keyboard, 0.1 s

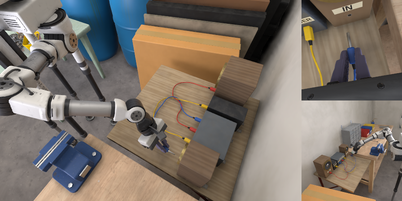R 13 677 232, 44 85 -28, -54 0 -84, 13. Camera 735, -5 82 56, 100 6 0

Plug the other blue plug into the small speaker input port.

> d2 f2 s3 x13
